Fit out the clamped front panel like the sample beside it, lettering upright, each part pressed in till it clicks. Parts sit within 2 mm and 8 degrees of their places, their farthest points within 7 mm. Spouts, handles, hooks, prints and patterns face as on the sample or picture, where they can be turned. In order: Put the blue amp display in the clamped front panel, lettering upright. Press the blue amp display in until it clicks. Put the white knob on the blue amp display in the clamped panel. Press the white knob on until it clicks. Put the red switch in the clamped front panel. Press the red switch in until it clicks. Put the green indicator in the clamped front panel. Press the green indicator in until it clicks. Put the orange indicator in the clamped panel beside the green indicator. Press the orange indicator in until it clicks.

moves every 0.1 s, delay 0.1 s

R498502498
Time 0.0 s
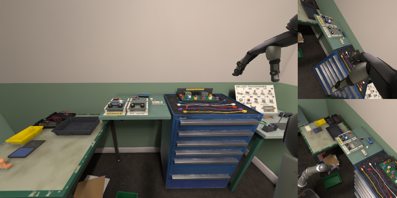C522 R581511330500600500472500596081t513490603i518589604m503590605r489590602e554521271 E484523

R498500498e503500501
R498495498e503495501
R498488498e503487501
R499480498e506481502
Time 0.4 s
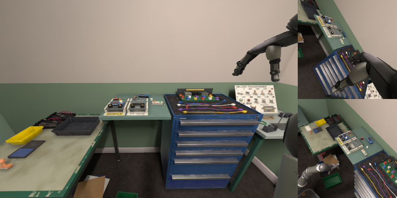C522 R581511330500600500472500596081t513490603i518589604m503590605r489590602e554522271 E484523

R499472498e513481506
R499467498e525486511
R499469498e517481508
R499472498e509476503
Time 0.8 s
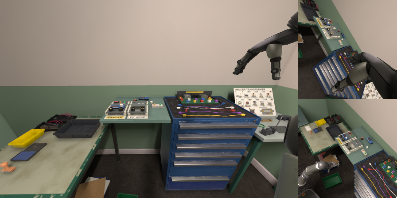C522 R581510330500600500472500596081t513490603i518589604m503590605r489590602e557524272 E484523

R498473498e507475503
R496473497e503472501
R497474498e502473501
R498474498e504474501
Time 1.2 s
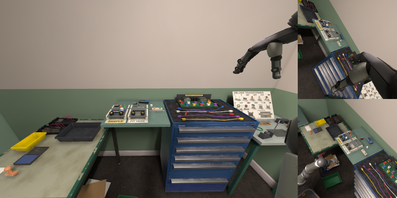C522 R581510330500600500472500596081t513490603i518589604m503590605r489590602e560525273 E484523

R498474498e502472500
R498474497e502472500
R498475497e496469498
R498477497e491466495
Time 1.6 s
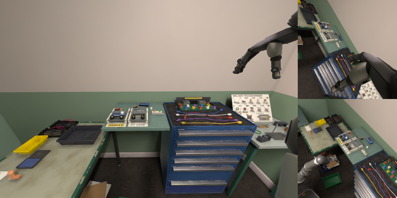C522 R581510330500600500472500596081t513490603i518589604m503590605r489590602e560525273 E484523

R498481498e482462491
R498487498e485470492
Re492483496
hold
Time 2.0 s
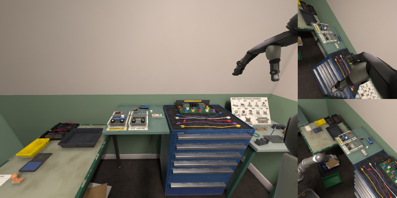C522 R581511330500600500472500596081t513490603i518589604m503590605r489590602e555522271 E484523

hold
hold
hold
hold
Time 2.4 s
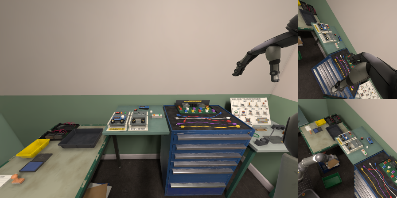C522 R581512330500600500472500596081t513490603i518589604m503590605r489590602e554521270 E484523

E498507
E491530
E481561
E472589
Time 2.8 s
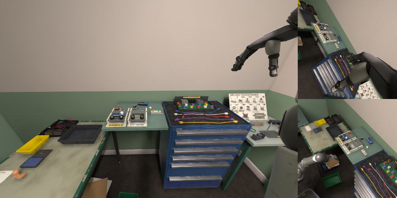C526 R579510332500600500470500595081t513490603i518589604m503590605r489590602e553520272 E482527

E469601
E472591
R498502497 E481563
hold
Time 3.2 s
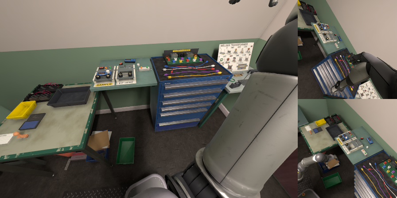C550 R566502345500600500458500591081t513490603i518589604m503590605r489590602e547511283 E475551

hold
hold
hold
hold
hold
